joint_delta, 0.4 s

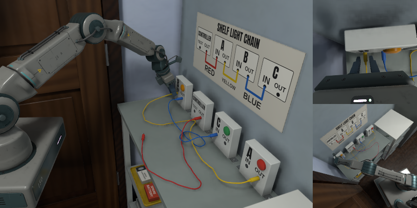R joints -50 61 -8 63 -8 35 35, 611 501 60, 39 13 -91, 31 -95 0, 26. Torso joints 520. Base. Camera 474 -627 637, 4 87 -49, 100 -5 1

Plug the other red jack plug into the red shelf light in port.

R497480498529499491501500
